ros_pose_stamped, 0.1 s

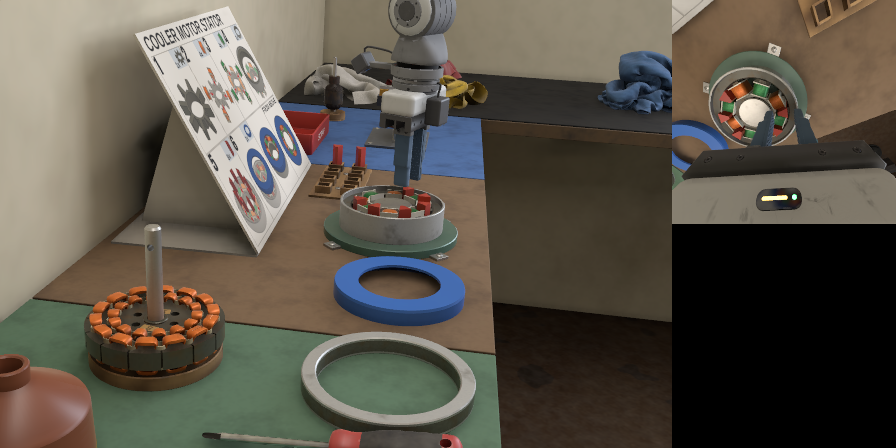R 491 -305 75, 0 0 -100, -48 -88 0, 29. Camera 581 747 382, 1 -94 -34, -100 -2 5
pose: {position: {x: 0.4909, y: -0.3055, z: 0.0753}, orientation: {x: 0.968, y: -0.250, z: 0.002, w: 0.002}}
gripper: {position: 0.0289}

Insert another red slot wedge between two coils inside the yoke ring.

pose: {position: {x: 0.4983, y: -0.3359, z: 0.0891}, orientation: {x: 0.974, y: -0.228, z: 0.002, w: 0.002}}
